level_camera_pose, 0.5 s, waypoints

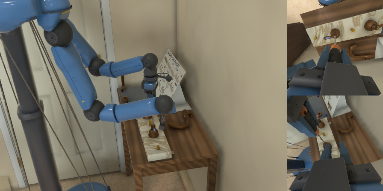R 60 773 1292, 4 62 78, 100 -1 -4, 26. L 0 765 1373, 0 100 0, 25 0 97, 33. Base. Camera 1009, -3 47 88, 100 6 0
R515693573504562578600499496026 L500691593500600500525500597033 B500500500

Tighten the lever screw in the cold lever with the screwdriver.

L500690593500600499459501591000
